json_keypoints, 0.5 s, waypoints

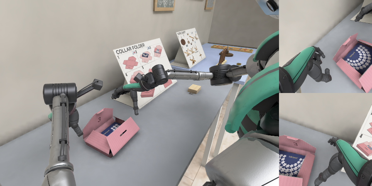R 565 -34 891, 17 32 -93, 98 -14 13, 96, tips 15 -29 113, 21 122 113, 4 123 115, -13 123 111, -28 118 91. L 576 208 910, -7 -13 -99, -97 26 3, 27, tips 16 -19 107, 16 -79 116, 6 -43 74, -10 -40 66, -21 -39 59. Base. Camera 134 456 1289, 51 -73 -46, -81 -58 1
{"right": {"points": [544.8, -72.0, 1002.4, 508.3, -25.6, 882.9, 622.1, -41.6, 898.2], "thumb": [15.3, -28.9, 112.9], "index": [21.3, 121.9, 113.4], "middle": [4.0, 122.6, 114.8], "ring": [-12.7, 123.5, 110.9], "little": [-28.4, 118.0, 91.4]}, "left": {"points": [584.0, 222.7, 1029.2, 553.0, 213.6, 911.3, 598.9, 201.4, 909.7], "thumb": [16.3, -18.7, 106.7], "index": [15.7, -79.1, 116.2], "middle": [5.9, -43.3, 73.8], "ring": [-9.8, -40.0, 65.6], "little": [-21.4, -39.1, 59.2]}, "base": [0.0, 0.0, 0.000]}

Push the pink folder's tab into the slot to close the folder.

{"right": {"points": [510.3, -44.8, 1009.0, 480.8, 9.3, 890.9, 591.5, -21.0, 906.1], "thumb": [15.2, -28.9, 112.9], "index": [21.4, 122.6, 113.8], "middle": [4.0, 122.6, 114.4], "ring": [-12.6, 123.1, 111.6], "little": [-28.7, 119.0, 91.1]}, "left": {"points": [603.7, 171.3, 1043.1, 566.2, 185.1, 927.6, 605.0, 159.6, 921.4], "thumb": [15.9, -16.4, 106.8], "index": [15.9, -77.9, 107.5], "middle": [5.5, -43.3, 74.1], "ring": [-9.7, -39.7, 65.5], "little": [-22.0, -39.0, 59.5]}, "base": [0.0, 0.1, 0.000]}
